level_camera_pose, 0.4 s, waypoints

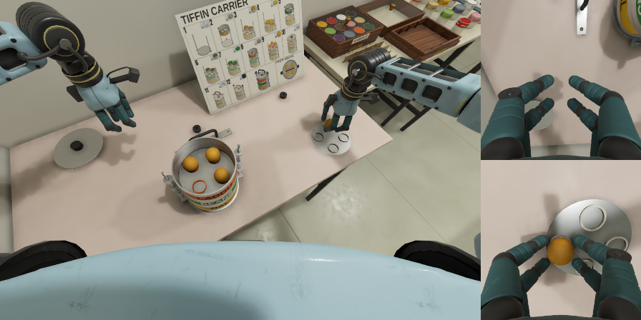R 304 547 417, 0 100 0, -1 0 -100, 32, tips 19 -24 131, 19 24 131, -19 24 131, -19 -24 131. L -300 416 326, 0 100 0, 40 0 -91, 18, tips 18 18 131, 19 -17 131, -19 -17 131, -19 17 131. Base. Head 0 63. Camera 576, 0 89 45, 100 0 0
R576637354500600500499500400032t500500500i500500500m500500500r500500500 L425604331500600500540500409018t500500500i500500500m500500500r500500500 B500500500 E500500

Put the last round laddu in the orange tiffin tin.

R576637354500600500499500400006t500509501i500492501m500491501r500510500 L425604331500600499540499409018t500501499m500499500 E500499
